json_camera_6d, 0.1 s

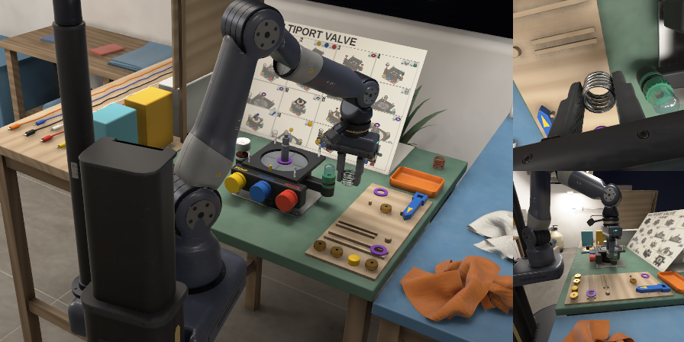R 219 16 1556, -3 88 48, -90 -24 38, 31. Base. Camera 870, 4 -88 -48
{"arm": {"position": [0.219, 0.016, 1.556], "rotation": [-0.445, 0.414, -0.794, -0.895, -0.239, 0.377], "gripper": 0.031}, "base": [0.000, 0.000, 0.000]}

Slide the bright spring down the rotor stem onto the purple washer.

{"arm": {"position": [0.186, -0.035, 1.564], "rotation": [-0.307, 0.445, -0.841, -0.951, -0.183, 0.251], "gripper": 0.028}, "base": [0.000, 0.000, 0.000]}
